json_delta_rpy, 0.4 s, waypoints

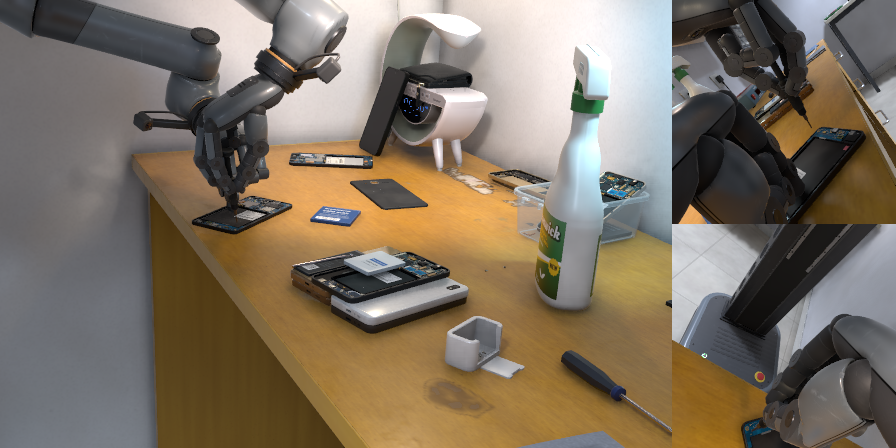R 504 -125 70, 1 2 -100, -96 29 -1, 0, tips 20 40 122, 24 52 124, 6 56 124, -14 43 56. L 548 -54 16, 0 -47 -88, 1 88 -47, 0, tips 23 -44 81, 23 -41 121, 6 -44 75, -13 -40 67. Base. Camera 20 -1060 377, 54 78 -32, 83 -56 4

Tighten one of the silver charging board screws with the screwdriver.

{"right": {"position": {"x": 6.8, "y": -4.1, "z": -1.8}, "rotation": {"roll": -0.8, "pitch": 0.1, "yaw": 54.8}, "thumb": {"thumb_x": -1.1, "thumb_y": 21.5, "thumb_z": -9.8}, "index": {"index_x": -1.0, "index_y": -9.0, "index_z": -3.9}, "middle": {"middle_x": 0.0, "middle_y": -16.9, "middle_z": -9.8}, "ring": {"ring_x": 0.1, "ring_y": 0.1, "ring_z": 0.0}}, "left": {"position": {"x": -0.7, "y": 1.4, "z": -6.7}, "rotation": {"roll": 0.3, "pitch": -0.1, "yaw": 0.0}, "thumb": {"thumb_x": 0.0, "thumb_y": 0.1, "thumb_z": -0.7}, "index": {"index_x": 0.0, "index_y": 5.4, "index_z": -2.9}, "middle": {"middle_x": 0.0, "middle_y": 0.1, "middle_z": 0.5}, "ring": {"ring_x": 0.0, "ring_y": 0.0, "ring_z": -0.1}}}
